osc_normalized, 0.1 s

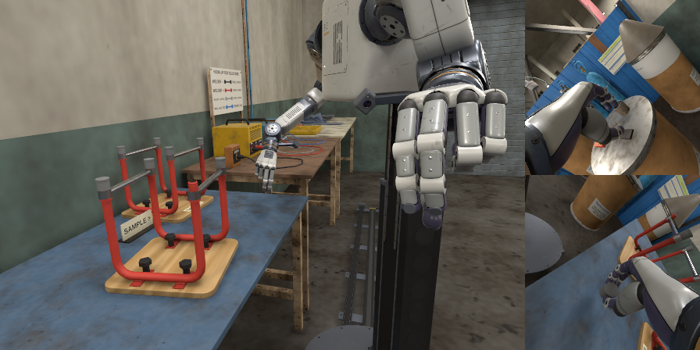R 260 -344 849, 20 0 -98, 24 97 5, 20, tips 15 28 124, 24 64 125, 6 63 124, -10 43 56, -22 42 50. L 287 603 1104, 28 49 -82, -61 -57 -55, 40, tips 15 -19 124, 23 -74 126, 6 -75 125, -10 -40 66, -21 -39 60. Base. Camera 462 830 1201, -15 -96 -25, -98 17 -4

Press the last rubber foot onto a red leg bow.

[0.055, 0.127, 0.064, 0.006, -0.044, 0.031, 0.88, 0.000, 0.000, 0.000, 0.000, 0.000, 0.000, 0.000, 0.000, 0.000, 0.000, 0.000, 0.000, 0.000, 0.000, 0.000, 0.000, 0.000, 0.000, 0.000, 0.000, 0.000, 0.15, 0.000, 0.000, 0.000, 0.000, 0.000, 0.000, 0.000, 0.000, 0.000, 0.000, 0.000, 0.000, 0.000, 0.000, 0.000, 0.000, 0.000, 0.000]
